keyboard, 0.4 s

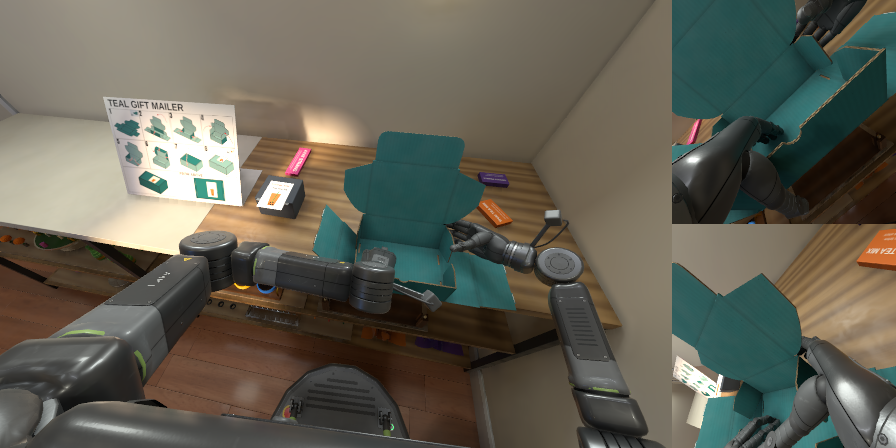R 266 473 355, -99 9 14, 17 43 89, 96, tips 15 -29 113, 21 124 113, 4 123 114, -13 124 111, -29 119 90. L 110 552 268, 2 100 5, -35 6 -94, 96, tips 16 7 123, 21 -106 124, 4 -106 125, -12 -107 122, -28 -104 102. Base. Head 6 48. Camera 1366, 0 77 63, 100 1 0

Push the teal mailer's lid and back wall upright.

R> a7 f9 s35 i13 l3 index 1 -1 1 L> x1
